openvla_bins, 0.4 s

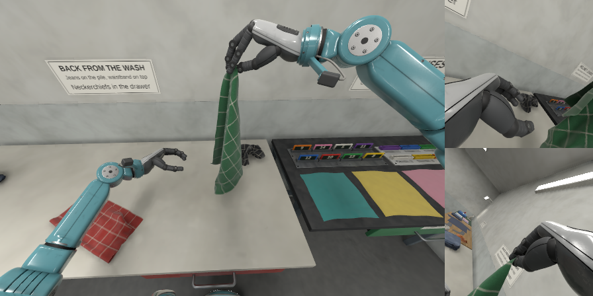R 22 -178 344, -70 32 64, -63 -71 -33, 0, tips 10 44 123, 21 46 124, 5 54 127. L -156 54 589, 94 26 23, -1 67 -74, 44, tips 15 -17 124, 21 -76 125, 4 -76 125. Base. Head 0 42. Camera 1501, 0 -74 -67

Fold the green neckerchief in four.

128 128 128 128 128 128 0 128 128 128 128 128 128 128 128 128 128 128 128 128 128 128 117 128 128 128 128 128 128 128 128 128 128 128 128 128 128
